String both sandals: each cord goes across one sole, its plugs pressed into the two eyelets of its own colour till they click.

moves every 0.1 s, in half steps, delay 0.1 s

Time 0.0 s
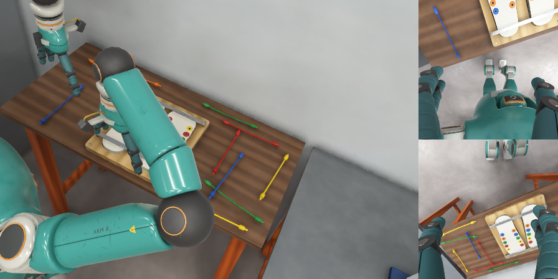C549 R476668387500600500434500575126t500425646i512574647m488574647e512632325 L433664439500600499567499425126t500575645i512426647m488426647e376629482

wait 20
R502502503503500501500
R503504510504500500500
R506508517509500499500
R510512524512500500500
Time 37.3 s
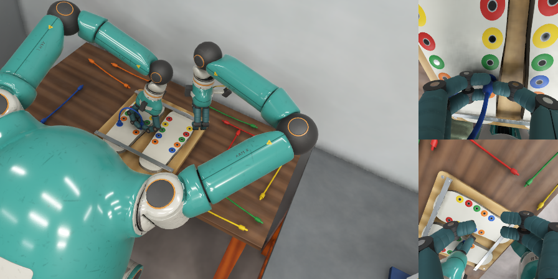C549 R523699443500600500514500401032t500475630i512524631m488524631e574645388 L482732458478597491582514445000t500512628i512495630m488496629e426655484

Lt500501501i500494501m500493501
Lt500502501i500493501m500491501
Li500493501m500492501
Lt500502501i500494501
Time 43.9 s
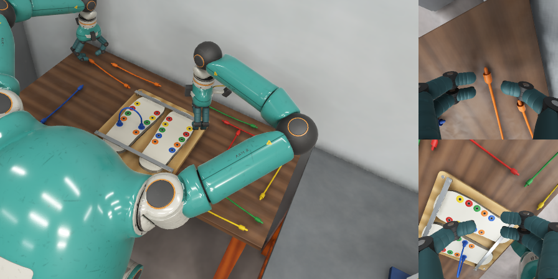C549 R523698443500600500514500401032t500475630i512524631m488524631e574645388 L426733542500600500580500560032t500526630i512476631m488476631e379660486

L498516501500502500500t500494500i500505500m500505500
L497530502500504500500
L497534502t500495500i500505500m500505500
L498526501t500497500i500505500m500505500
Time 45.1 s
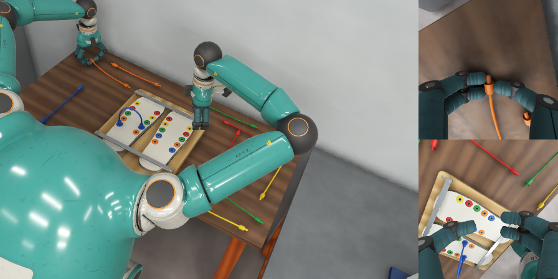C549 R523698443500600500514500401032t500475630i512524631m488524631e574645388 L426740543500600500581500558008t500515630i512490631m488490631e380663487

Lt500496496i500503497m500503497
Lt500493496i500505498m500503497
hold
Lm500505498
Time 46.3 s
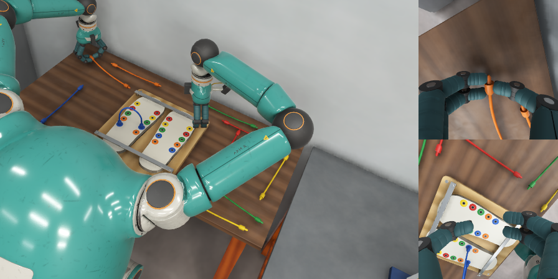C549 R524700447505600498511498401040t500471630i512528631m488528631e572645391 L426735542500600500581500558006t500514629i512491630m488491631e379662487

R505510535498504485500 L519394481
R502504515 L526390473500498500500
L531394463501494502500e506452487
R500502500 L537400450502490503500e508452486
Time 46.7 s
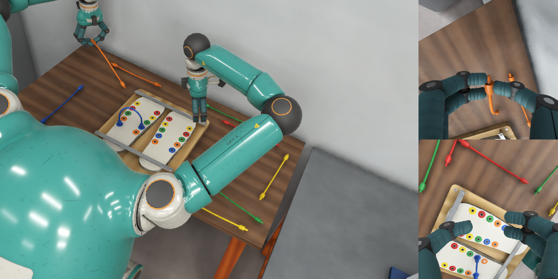C549 R525702453514599496508495400041t500470630i512529631m488529631e567644400 L431712538500600500581500559006t500514629i512491630m488491631e379654484

L540408439500488504500e510456485
L541416433500488504500e512460486
R500498500 L544424427500486504500e515460486
L551432418500484504500e520460486
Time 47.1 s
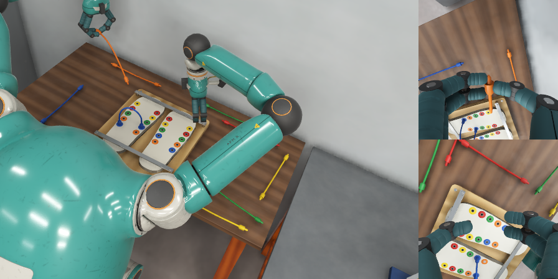C549 R525702453513599496508495400042t500470630i512529631m488529631e567644400 L440692524497600502575501566006t500514629i512491630m488491631e380644481

L555446413502484503500
L560464410502484503500
L564478405500482504500
L566490404500482504500
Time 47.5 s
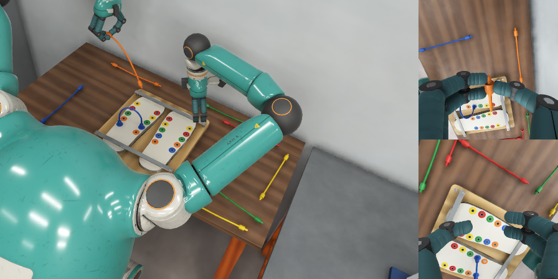C549 R525702453513599496508495400042t500470630i512529631m488529631e567644400 L452681505494600503566502575006t500514629i512491630m488491631e385636478

L566498404502482503500e549470489
L565502402502482503500e558466484
L564502405502484503500
L565502407502484503500
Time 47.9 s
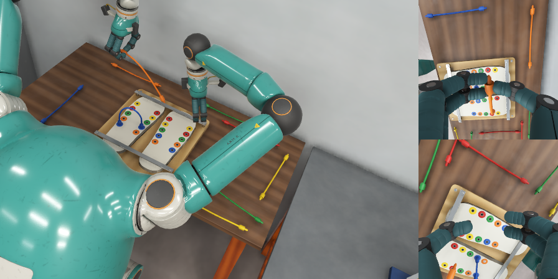C549 R525702453513599496508495400042t500470630i512529631m488529631e567644400 L467681483490599504556503583006t500514629i512491630m488491631e396629476

L560502413504484502500e568492492
L551502425503486501500
L540504443500490500500
L529504459500494500500
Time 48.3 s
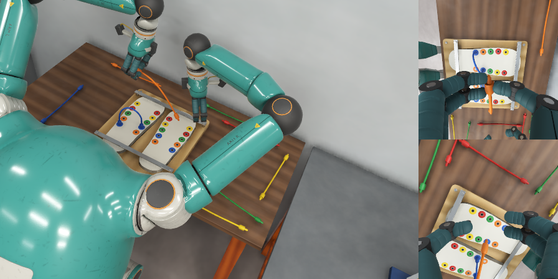C549 R525702453513599496508495400042t500470630i512529631m488529631e567644400 L479681466487599505546502589006t500514629i512491630m488491631e411626473

L518502475500496500500
hold
hold
L498500501
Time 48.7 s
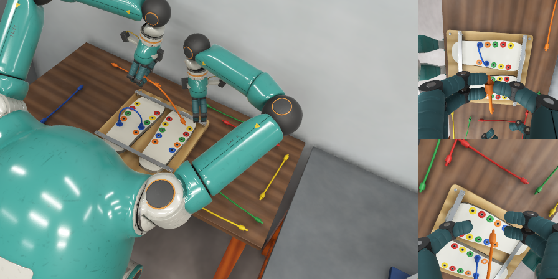C549 R525702453513599496508495400042t500470630i512529631m488529631e567644400 L482682461487599504544502590006t500514629i512491630m488491631e416625471

hold
hold
R486510497500502500500t500506500i500496500m500496500 L500500500
R471518494t500508500i500495500m500495500
R464524494500504500500i500495500m500495500
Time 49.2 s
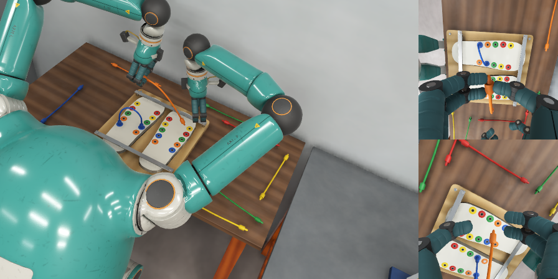C549 R524702453513599496507495400040t500471630i512528631m488528631e566644400 L482682461487599504544502590006t500514629i512491630m488491631e416625471

R464526494t500503500i500495500m500495500
R468526494i500495500m500495500 Lt500494498m500507496
R474524495500502500500t500501500i500495500m500495500
R482520497t500502500i500495500m500495500
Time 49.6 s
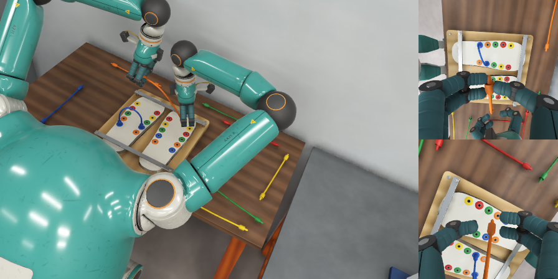C549 R516708452513599496505495400027t500478630i512522631m488522631e564645404 L482682461487599504544502590006t500514629i512491630m488491631e416625471

R488514500t500503500i500495500m500495500
R493508500t500504500i500495500m500495500
R497502499t500504500i500495500m500495500
Rt500504500i500495500m500495500
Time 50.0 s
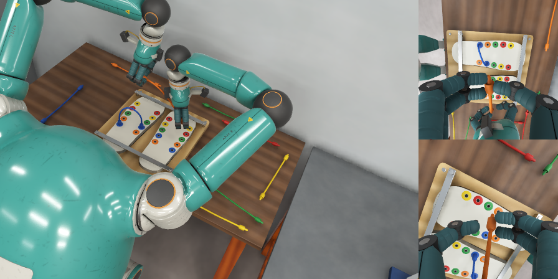C549 R513711451513599495504495400018t500481630i512516631m488516631e563646407 L482682461487599504544502590006t500514630i512491630m488491630e416625471

Rt500504500i500495500m500495500
Rt500504500i500495500m500495500
Rt500504500i500495500m500495500
Rt500505500i500495500m500494500
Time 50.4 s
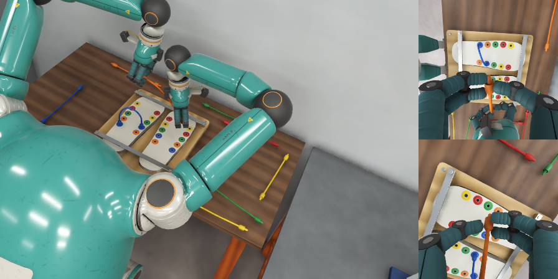C549 R513711451513599495505495400008t500485630i512510631m488510631e563646407 L482682461487599504544502590006t500514630i512491630m488491630e416625471

Rt500501499i500499500m500499499
Rt500503497i500499498m500497497
Rt500505495i500498497m500495495
Ri500498499m500495497
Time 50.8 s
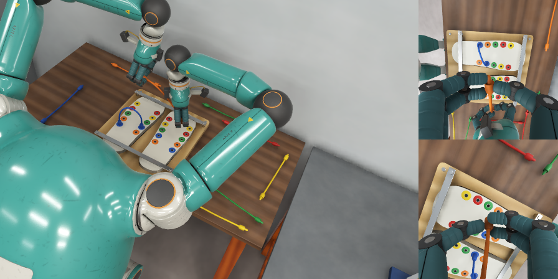C549 R513711451513599495505495400004t500487630i512507630m488509631e563646407 L482682461487599504544502590006t500514630i512491630m488491630e416625471

Rt500505498i500498500m500494498
hold
R500502500498496501500m500494497 L502502499
R501506497494478506500t500504498 L505516490499498494500e497514511
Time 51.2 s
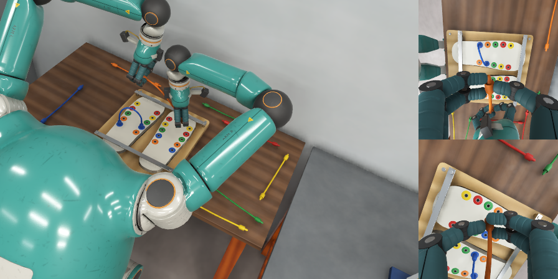C549 R513711451513599495505495400002t500488629i512505630m488509631e563646407 L482682461487599504544502590006t500514630i512491630m488491630e416625471

R500512493490458515500 L508534479497498488500e492526521
R500518488489444521500 L512550469494498483500e488530523
R499522487488436523500 L515558463494498478500
R495530484489434525500m500493496 L513556464494496478500
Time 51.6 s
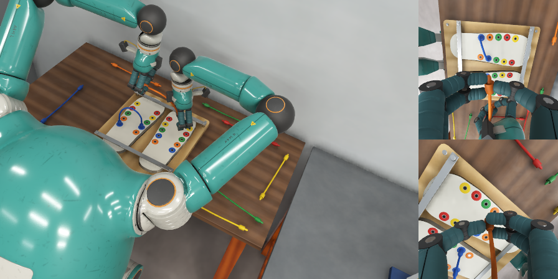C549 R513714450506600492533491406001t500488629i512505630m488509631e566650405 L484689457495600502543500590006t500514630i512491630m488491630e415629475

R493538481494438525500t500505497m500492495e521532488 L512550469493496481500
R492542479497454518500i500498499 L512540477493498485500
R490538480498470513500i500499499 L508528481496500489500
R494524490499484505500t500503498i500500501m500493496 L504514491
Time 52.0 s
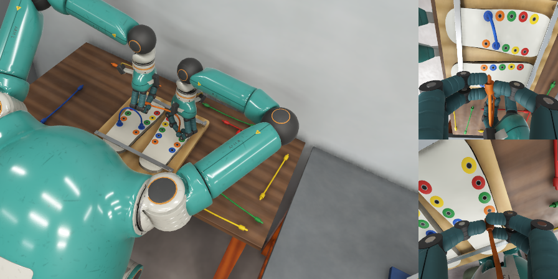C549 R512721446494599487571495429001t500489629i512505630m488508631e570658403 L487699450509600498541498591006t500514630i512491630m488491630e413634478

hold
Ri500501500
L500500500
R500500500498502501500
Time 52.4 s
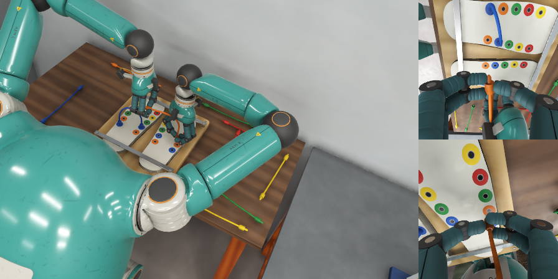C549 R511724444493599487576496435001t500488629i512505630m488508631e571660403 L488701449512599497541498591006t500514630i512491630m488491630e412634479

R502510499493500504500
R504520500488500507500
R503520498
R497514495497500502500
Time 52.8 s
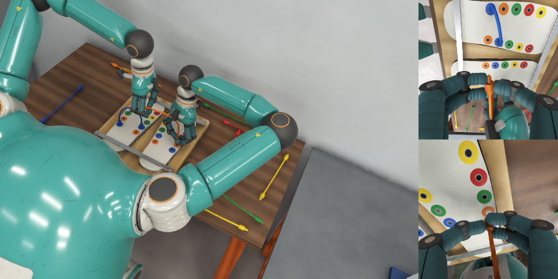C549 R511727444490598482576495435001t500488629i512505629m488508631e571662404 L488701449512599497541498591006t500514630i512491630m488491630e412634479

R495510496
R498510501
R501510502
R501512502t500504498i500500501m500492495
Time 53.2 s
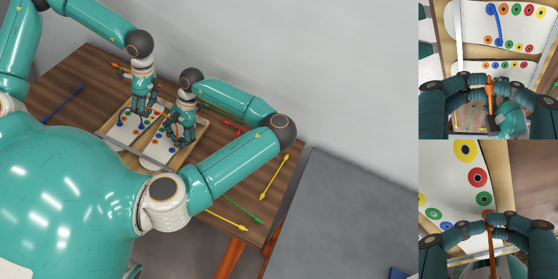C549 R511729444489597480576495435001t500488629i512505629m488508631e571663404 L488701449512599497541498591006t500514630i512491630m488491630e412634479

R500510500t500505498i500499501
Rm500492495
Ri500499500
Rm500492496
Rt500504498m500494497
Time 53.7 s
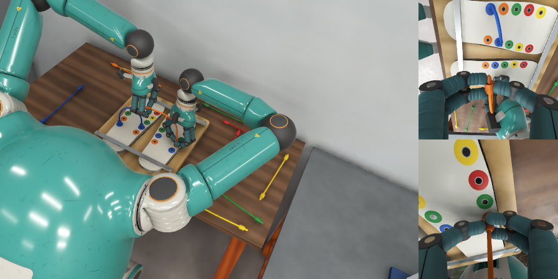C549 R511730444489597481576495435001t500488628i512505629m488508630e571664404 L488701449512599497541498591006t500514630i512491630m488491630e412634479

Rt500501499m500498499
Rt500499500i500501500m500501500
Rt500498500i500503500m500502500
Rt500497500i500504500m500503500
hold
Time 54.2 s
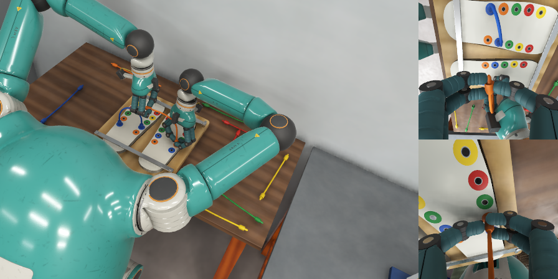C549 R511730444489597480576495435004t500487628i512506629m488510630e571664404 L488701449512599497541498591006t500514630i512491630m488491630e412634479

Ri500503501 Li500504499m500506497
Rt500501500i500502501
hold
R500494500505500497500
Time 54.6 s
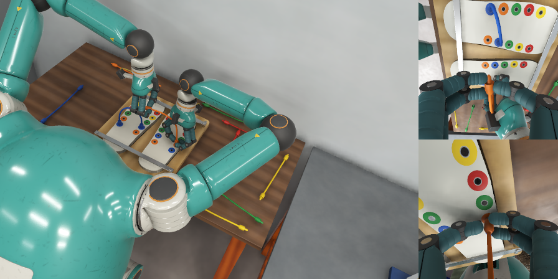C549 R511731444489597480576495435008t500485628i512509629m488512630e571664404 L488701449512599497541498591006t500514630i512491631m488491630e412634479

R500488500510500494500
R503476501523500488500
R504470500534500482500
R502480499525500487500i500503500m500501500
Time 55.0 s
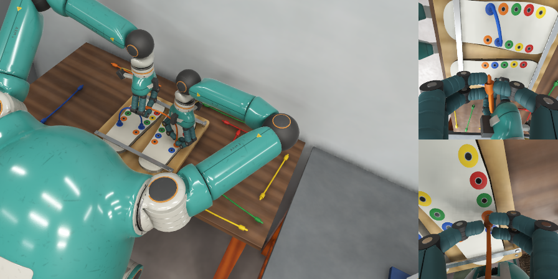C549 R512726444498600496575499434007t500486628i512509629m488512630e572659401 L488701449512599497541498591006t500514630i512491631m488491630e412634479

Rt500500501i500504501
R501500502m500501501
hold
hold
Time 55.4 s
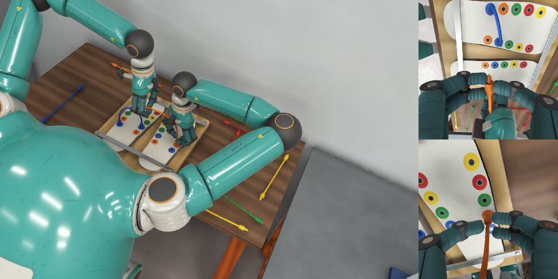C549 R512725444500600500575501434010t500486629i512512630m488513630e572659401 L488701449512599497541498591006t500514630i512491631m488491631e412634479

R499500498492500491500t500504500i500496500m500496500
R496500498485500483500t500505500m500495500
R495500499488500488500t500505500i500495500m500495500
R499500498495500496500t500504500i500495500m500495500
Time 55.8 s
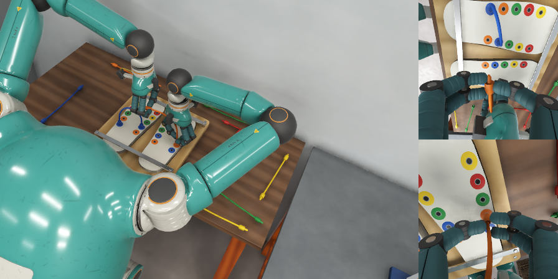C549 R511725444507600494575491434003t500490629i512510630m488509631e569658405 L488701449512599497541498591006t500514630i512491631m488491630e412634479

Rt500504500i500495500m500495500
R500500500t500504500i500495500m500495500
R498508501t500504500i500495500m500494500e497494502
R499516503t500505499i500495500e496500505
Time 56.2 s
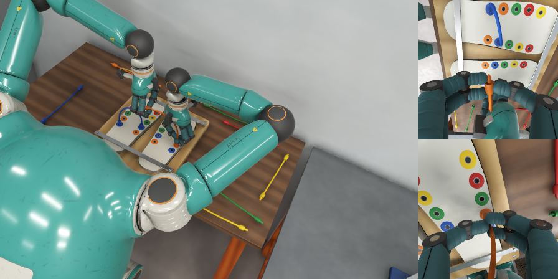C549 R511725444507599493575490434000t500493630i512504631m488505632e568658406 L488701449512599497541498591006t500514630i512491631m488491630e412634479

R499522503t500504500m500495499
R498528504t500504500
R499532503t500499500i500497498m500497498
R500534500t500502499i500495497m500496497
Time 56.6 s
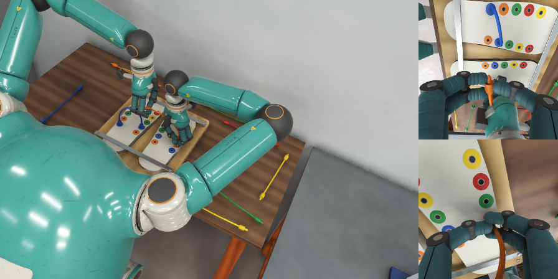C549 R511728445508600494575490434000t500498628i512503631m488501631e567658407 L488701449512599497541498591006t500514630i512491631m488491631e412634479

Rt500503499i500493497m500495497
R502526496
hold
Ri500494499
hold
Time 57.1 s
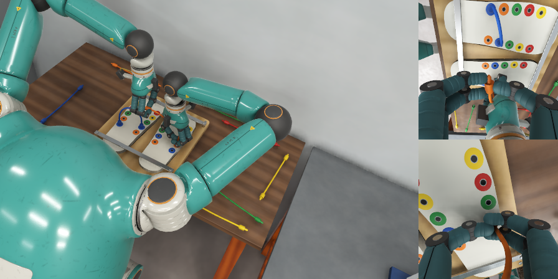C549 R510730445508600494575490434000t500499624i512502629m488500629e567659408 L488701449512599497541498591006t500514630i512491631m488491631e412634479

hold
hold
hold
hold
Rt500499504i500499498m500500499
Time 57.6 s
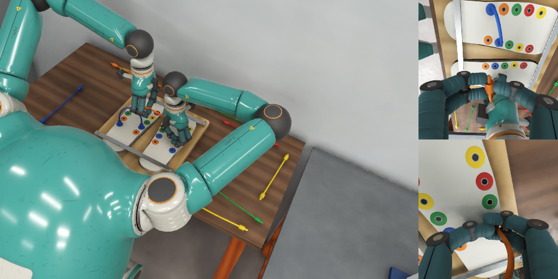C549 R510730445508599494575490434000t500500623i512502629m488501629e567659408 L488701449512599497541498591006t500514630i512491631m488491631e412634479

hold
Rt500500504
Rt500500503i500497499m500498499
R506508494t500496504i500501500m500502500
R507494496t500489506i500508501m500509501
R509480495508500509500t500484507i500513502m500514502
R510470494515500517500t500483507i500513501m500514502
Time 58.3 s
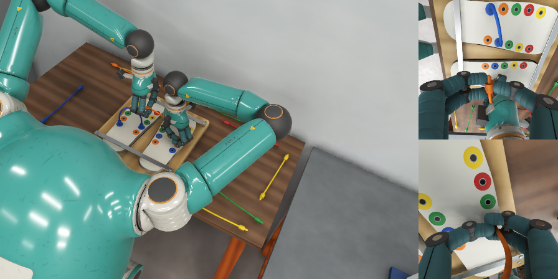C549 R511729445507600494575490434000t500498623i512504629m488503628e567659408 L488701449512599497541498591006t500514630i512491631m488491631e412634479

R508480493510500513500i500509501
Rt500496501 Lm500504498
R498500501500500500500 Lt500495497i500503498m500503498
hold
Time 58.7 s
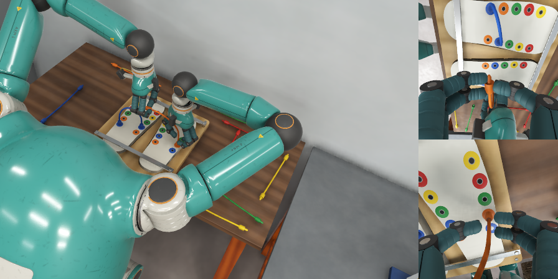C549 R512725444500600500575500434016t500483630i512516631m488516631e572658400 L488701449512599497541498591006t500514630i512491631m488491631e412634479

Rt500497500i500503500m500503500
R501494502t500492500i500508500m500508500 Lm500504498
R503486505t500493500
R516478518
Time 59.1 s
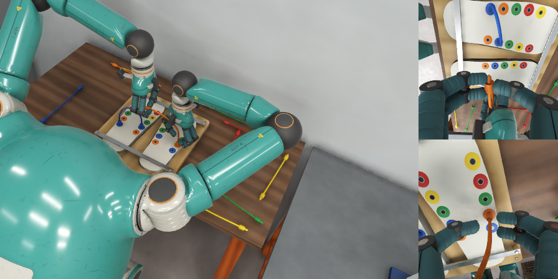C549 R512724444500600500575500434025t500478630i512520631m488520631e572658401 L488701449512599497541498591006t500514630i512491631m488491631e412634479

R529468532
R531440535
R529418529500496500500e494464490 L500502504500502500500
R535424512500474500500 L502508522503520505500
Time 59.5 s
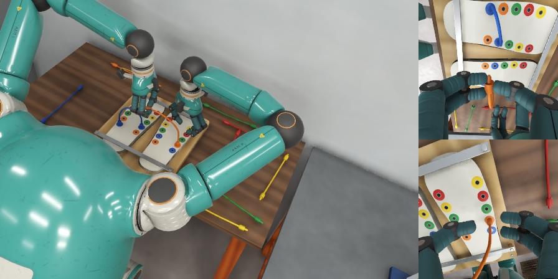C549 R517714451500600500576500434032t500475629i512524631m488524631e572655399 L488701449512599497541498591006t500514630i512491631m488491631e412634479

R541446494500452500500 L504516545505542509500
R541472487498448501500 L510522559506558510500
R536492486498452501500 L516530565503566510500
R525500487500462500500 L530542550492566502500t500494496e525548518
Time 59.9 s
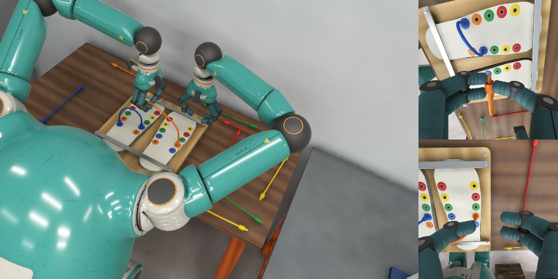C549 R526704450500600500592500462032t500475629i512524631m488524631e574652394 L489705459505600498569498572006t500514630i512491631m488491631e414639481

R518502491500472500500 L543554533481564492500i500504498m500505497
R511502496500484500500 L551560518477558486500
L552560508475550482500t500495497i500503498m500504498
L544550504480538482500t500496498
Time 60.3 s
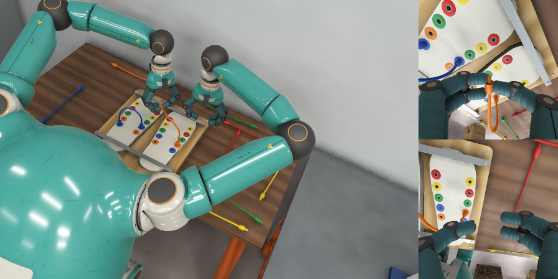C549 R529704448500600500598500479032t500475629i512524631m488524631e576653390 L499717466506598482594500534005t500514629i512491631m488491630e420653485

L532536502486526485500
L517518501492514491500
hold
L502500499
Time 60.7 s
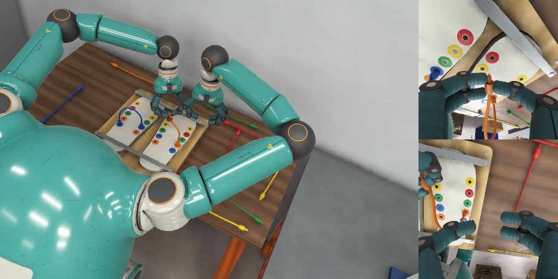C549 R529704448500600500598500479032t500475629i512524631m488524631e576653390 L505723466511595471598494518006t500514629i512491631m488491630e424663487

hold
Rt500497500i500503500m500504500 Lt500497498i500502499m500503499
Rt500495500i500505500m500505500 Lt500499500i500501500m500501500
Rt500495500 L500498500501496502500t500501500i500499500m500499500
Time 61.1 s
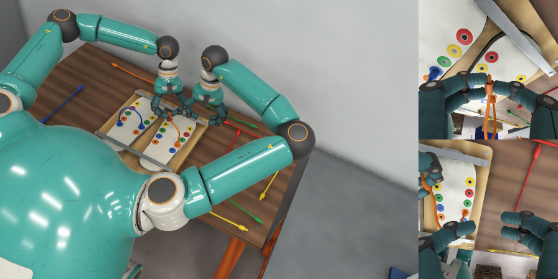C549 R529704448500600500598500479035t500474629i512525631m488526631e576653390 L505723466511595471598494519006t500514629i512491631m488491630e424663487

Lt500502500i500498500m500498500
Lt500503500i500496500m500497500
Rm500501500 Lt500504500i500495500m500496500
L498498504t500511501i500487500m500488500
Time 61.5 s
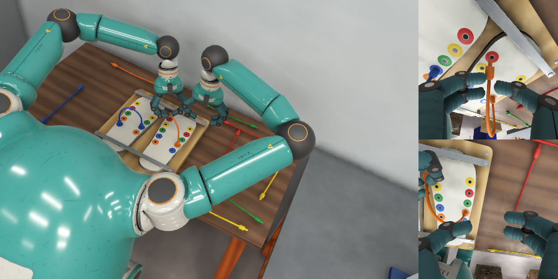C549 R529704448500600500598500479042t500470629i512529631m488529631e576653390 L505723466511595472598495520011t500517630i512488631m488488631e424663487

L492484521500502500500t500508501m500489500
L480470545499504498500t500505500
L453470558503512498500t500501499m500496500
R496500500501498502500 L425478562508520498500
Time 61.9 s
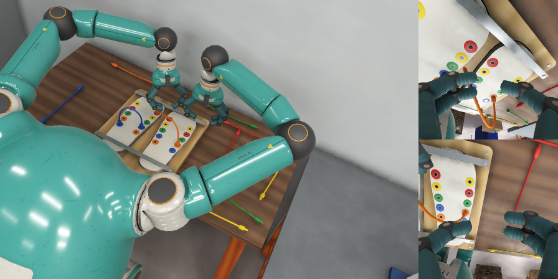C549 R529704448500600500598500479042t500470629i512529631m488529631e576653390 L501719472511595471598494518031t500525630i512477631m488477631e421662488

R479498503503486510500 L405492555511530496500e413490510
R457498507509470518500e501506502 L393506543514536496500e405492506
R436500510515456526500e504510500 L388512539517538497500e400496500
R421500512523446530500e505518501 L390512538515536498500e401498494
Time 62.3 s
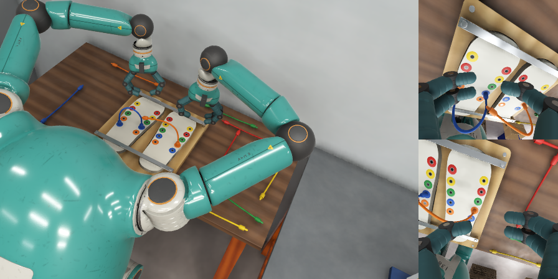C549 R523704449490599505599510495042t500470629i512529631m488529631e576654390 L480718484508597479599490494032t500525630i512476631m488476631e403660490

R415502514529442532500e508528502 L390514538513536499500e404502488
R414500517533442531500e507532503 L390514538514538501500e405500482
R413500515537444531500e506536506 L388514539514538501500
R415500514539446530500e505540509 L387512538513538502500
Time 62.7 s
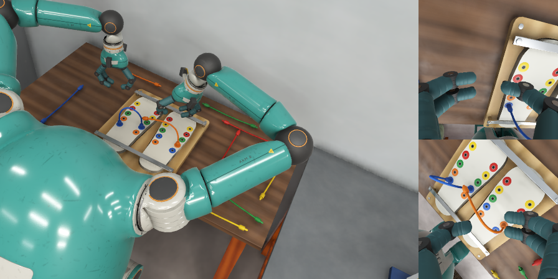C549 R503703453464592516587527541042t500470629i512529631m488529631e577659391 L455721492505599488593491465032t500525630i512476631m488476631e381660487

R426508512538454524500 L390512538513538502500
R439520511535464519500 L394516538514538503500
R464532506522480513500 L411526530509532504500
R487538501508492505500 L433536521507524503500
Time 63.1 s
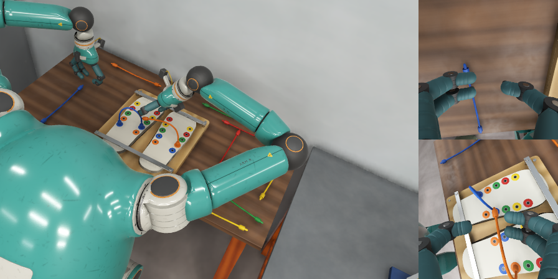C549 R487707455443578525564524573042t500470629i512529631m488529631e578670393 L429725501501600498579498438032t500525630i512476631m488476631e358660477

R500526500501498502500 L465542512504512502500
R502510499 L489540504
L500526500
R500500500
